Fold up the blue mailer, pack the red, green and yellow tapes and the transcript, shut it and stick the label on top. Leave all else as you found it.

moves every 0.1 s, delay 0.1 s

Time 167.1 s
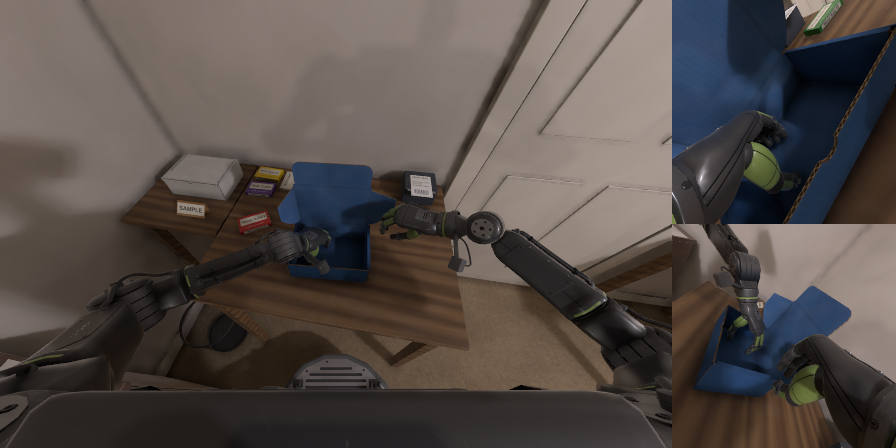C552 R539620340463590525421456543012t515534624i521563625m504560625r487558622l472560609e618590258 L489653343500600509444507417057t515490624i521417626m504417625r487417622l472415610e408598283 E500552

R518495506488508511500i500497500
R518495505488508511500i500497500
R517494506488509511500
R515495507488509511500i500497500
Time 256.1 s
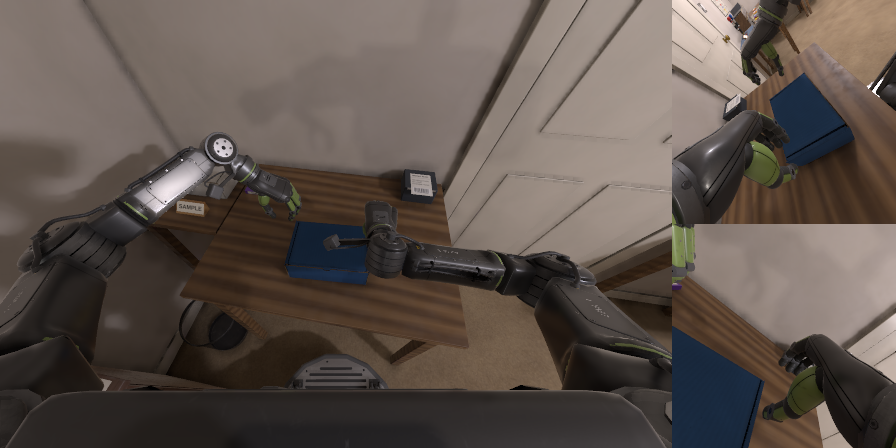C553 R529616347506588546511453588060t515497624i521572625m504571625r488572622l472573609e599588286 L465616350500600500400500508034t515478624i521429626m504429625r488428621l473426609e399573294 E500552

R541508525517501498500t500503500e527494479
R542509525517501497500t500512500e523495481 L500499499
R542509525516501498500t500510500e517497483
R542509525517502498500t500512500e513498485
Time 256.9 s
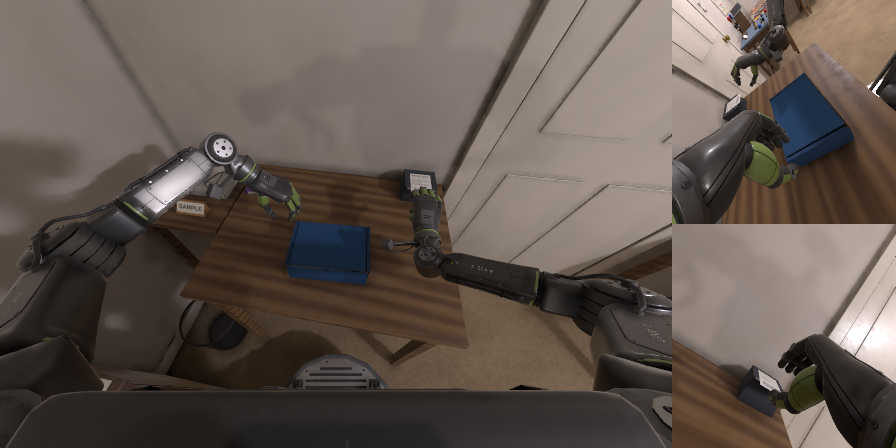C553 R567623372514554583509416553029t516523624i521566624m504568624r488571622l472572609e612586274 L465616350500600500400500508034t515478624i521429626m504429625r488428621l473426609e399573294 E500552

R534506521514501498500t500511498i500497500m500499500e492507504
R517503510507501499500t499496501i500506501m500503501
R504500502i500504501
hold
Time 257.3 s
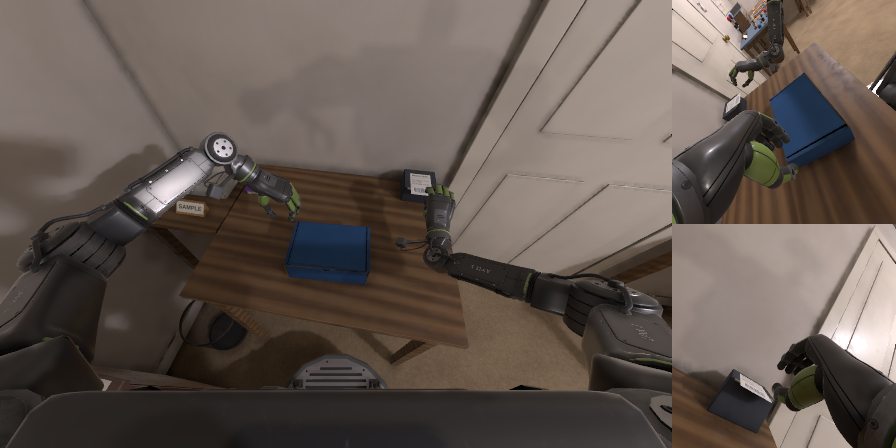C553 R576625378516543589508410542025t515528623i521567625m504568625r488571622l472572609e610588275 L465616350500600500400500508034t515478624i521429626m504429625r488428621l473426609e399573293 E500552

Rt500497501
hold
Rt500502501i500498500m500498501r500497500l500497500
R501509507t501504499i500497499m500499500
R502522517t500502500i500498500m500498500l500498500
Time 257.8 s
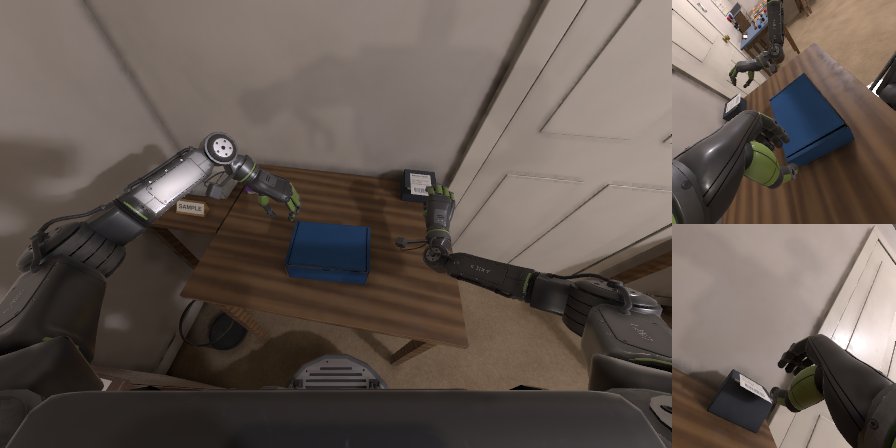C553 R576625379516543589508410542029t515525625i521569626m504569626r488569622l472571609e608589276 L465615350500600500400500508034t515478624i521429626m504429625r488428621l473426609e399573294 E500552

R503526521
R503522521
R503514519
R502506515
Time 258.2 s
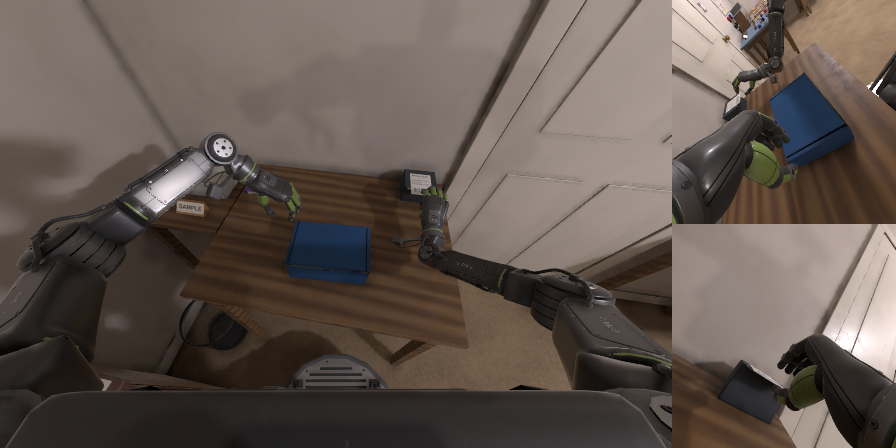C553 R578636388516543589508410542026t515526624i521567626m504567625r488568622l472570609e598594282 L465616350500600500400500508034t515478624i521429626m504429625r488428621l473426609e399573293 E500552

R503501514
R503500514
R502499509
R500499502
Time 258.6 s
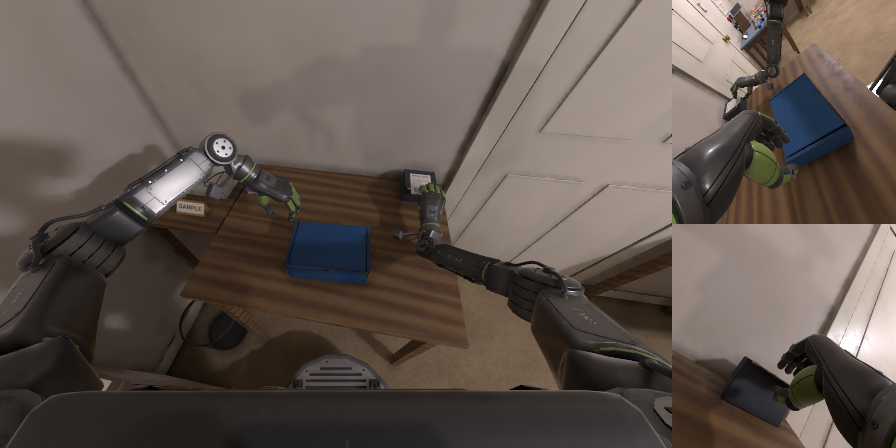C553 R579638394516543589508410542026t515526624i521567626m504567625r488568622l472570609e593595285 L465615350500600500400500508034t515478624i521429626m504429625r488428621l473426609e399573293 E500552

hold
Rt500504500i500496500m500496500r500496500l500496500
Rt500505500i500494500m500495500r500495500l500495500
Rt500505500i500494500m500495500r500495500l500494500
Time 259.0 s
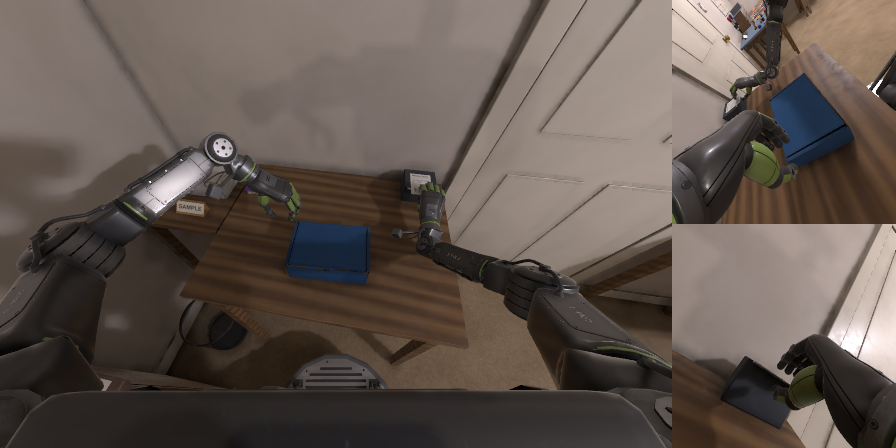C553 R579638395516543589508410542022t515528625i521565626m504565625r488566622l472568609e593595285 L465615350500600500400500508034t515478624i521429626m504429625r488428621l473426609e399573293 E500552

Rt500505500i500494500m500495500r500495500l500494500
Rt500505500i500494500m500495500r500495500l500494500
Rt500505500i500494500m500495500r500495500l500494500
Rt500505500i500494500m500495500r500495500l500494500
